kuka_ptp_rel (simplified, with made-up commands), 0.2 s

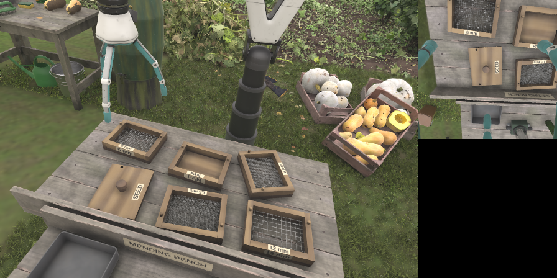R joints 103 74 -98 115 95 -93 -10, 490 -407 1089, -1 0 -100, 62 79 0, 175, tips 0 -96 200, 83 48 200, -83 48 200. Torso joints 450. Camera 1041 -203 1460, -75 3 -66, -5 99 10

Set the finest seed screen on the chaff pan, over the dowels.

PTP_REL {A1 -0.66, A2 -4.35, A3 -2.43, A4 -1.21, A5 -1.19, A6 3.45, A7 21.76}
SET_torso({t1 -0.9})
